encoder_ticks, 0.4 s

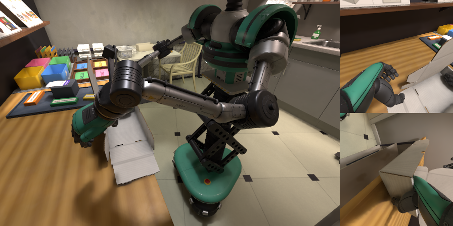R joints 57 36 -70 91 55 -42 -61, 580 -57 844, 69 -10 -72, -9 97 -23, 3, tips 15 39 123, 16 58 124, 4 57 123, -12 55 121, -28 58 109. L joints 52 40 -17 76 69 -81 18, 609 280 1015, -12 -54 -83, -99 4 12, 50, tips 15 -15 124, 21 -79 125, 4 -79 125, -13 -80 122, -27 -82 110. Torso joints 278. Base. Camera 543 658 1291, -27 -78 -57, -94 33 0
2701,2461,1250,3089,2672,1567,1350,3,15,39,123,16,58,124,4,57,123,-12,55,121,-28,58,109,2639,2499,1857,2911,2835,1130,2253,50,15,-15,124,21,-79,125,4,-79,125,-13,-80,122,-27,-82,110,278,0,0,2048

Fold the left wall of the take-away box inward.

2683,2561,1262,3121,2747,1604,1272,0,14,69,107,20,38,115,4,50,121,-12,52,120,-28,58,109,2583,2427,1856,2840,2894,1157,2182,52,15,-14,124,21,-80,125,4,-80,125,-13,-80,122,-27,-82,110,278,0,0,2048
